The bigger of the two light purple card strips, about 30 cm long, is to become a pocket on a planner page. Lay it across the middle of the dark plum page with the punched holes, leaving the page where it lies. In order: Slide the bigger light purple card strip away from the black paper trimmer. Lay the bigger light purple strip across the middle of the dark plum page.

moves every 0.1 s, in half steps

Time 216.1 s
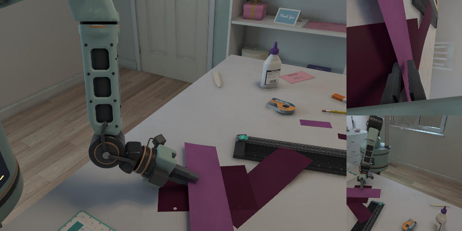C531 R513623377587550502550413501012e453501398

R492500500
R480498500
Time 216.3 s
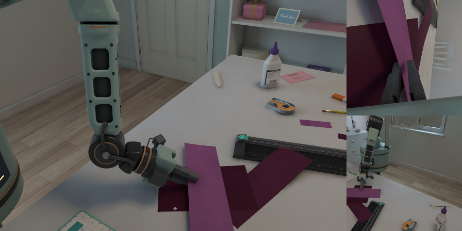C531 R513623377587550502550413501012e453501398

R465498499
R453496499
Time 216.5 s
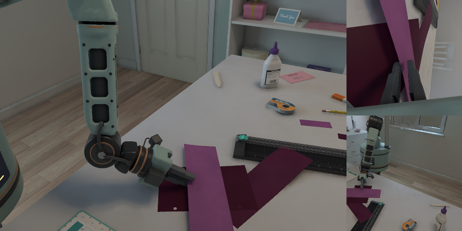C531 R510622377587550502550413501012e453501398

R443486498500500502500e493484507
R437468497498500508500e482456507
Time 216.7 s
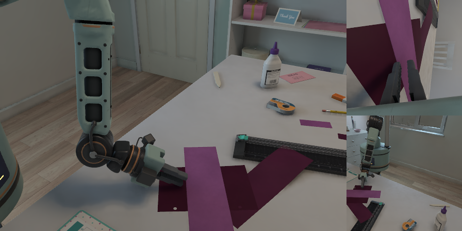C531 R506622377586551502551414501012e453500398

R435438497500500512500e467416503
R437408497500500518500e444376497
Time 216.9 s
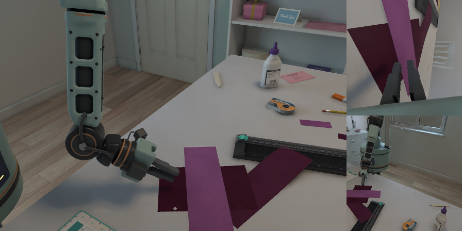C531 R501617376584554502554416501012e451495399

R442390496499500522540
R445382499499500526540
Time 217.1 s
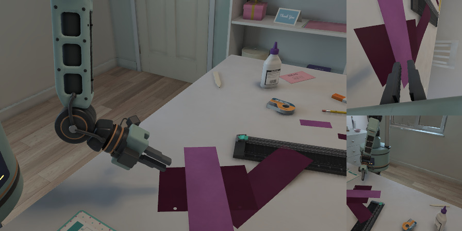C531 R496608376581559502559419501012e446484398

R451394500499500524540
R461416500500500518540
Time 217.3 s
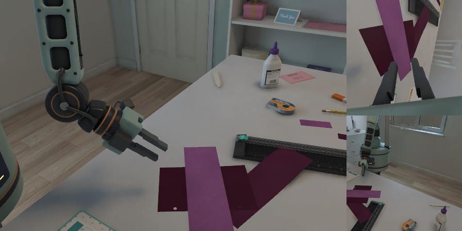C531 R492599376577564502564423501037e438472396

R473446501500500512540
R486470499501500506529
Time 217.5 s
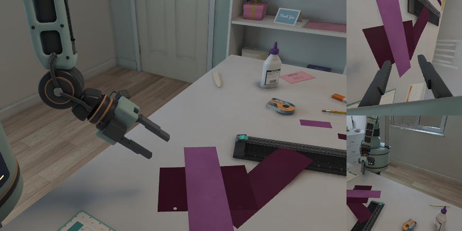C531 R490595376575566501566425501052e432464395

hold
hold
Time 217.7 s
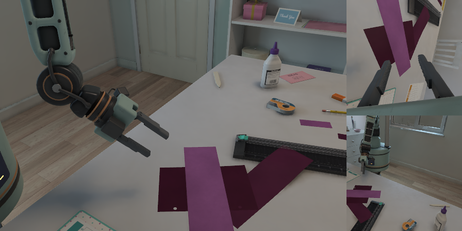C531 R490594376574567502567426501061e430463394

hold
hold
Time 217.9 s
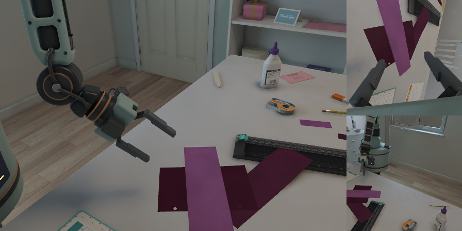C531 R490594376574567502567426501079e430462394

hold
hold
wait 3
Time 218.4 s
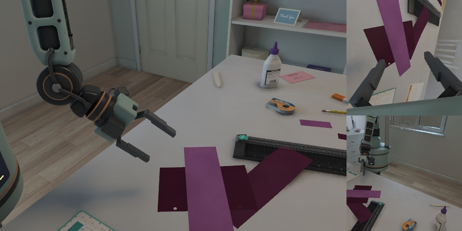C531 R490594376574567502567426501079e430462394

hold
hold
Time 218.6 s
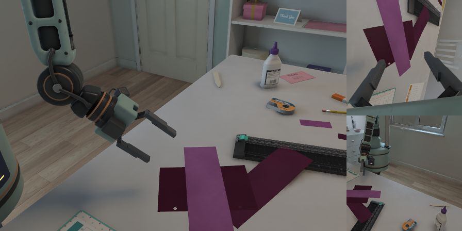C531 R490594376574567502567426501079e430462394

hold
hold
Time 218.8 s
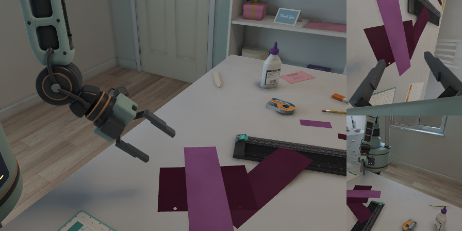C531 R490594376574567502567426501079e430462394

hold
hold
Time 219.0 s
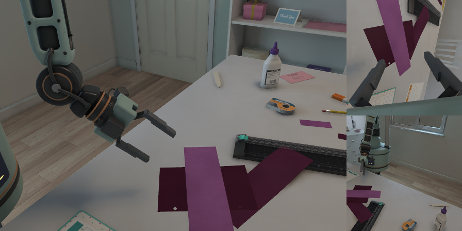C531 R490594376574567502567426501079e430462394

hold
hold
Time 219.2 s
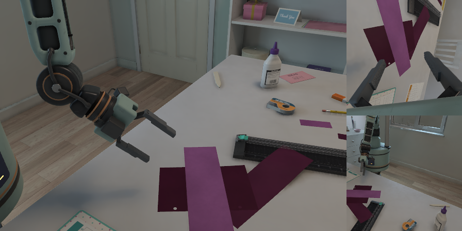C531 R490594376574567502567426501079e430462394

done
